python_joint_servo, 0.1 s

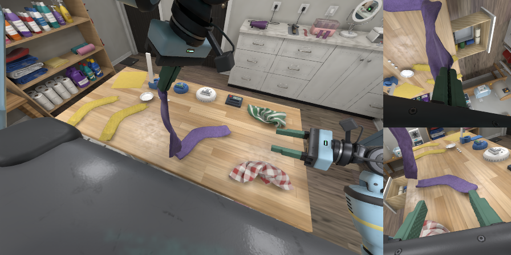R joints 37 28 -7 110 -88 79 -48, 464 -142 1017, 17 92 -34, 98 -18 -2, 68. L joints 149 27 -109 109 123 -109 132, 370 191 1197, -11 46 -88, -85 42 32, 2. Torso joints 472. Base. Head 22 52. Camera 139 28 1385, 57 23 -79, 37 -93 0
right.servo_j([0.650, 0.480, -0.125, 1.913, -1.540, 1.384, -0.835])
right.gripper.move(0.068)
left.servo_j([2.609, 0.479, -1.910, 1.899, 2.151, -1.906, 2.310])
left.gripper.move(0.002)
torso.move(0.472)
base.move(0.000, 0.000, 0.000)
head.move(0.384, 0.907)

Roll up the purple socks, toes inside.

right.servo_j([0.654, 0.481, -0.123, 1.917, -1.539, 1.385, -0.832])
left.servo_j([2.620, 0.417, -1.983, 1.815, 2.229, -1.930, 2.263])
left.gripper.move(0.000)
torso.move(0.471)
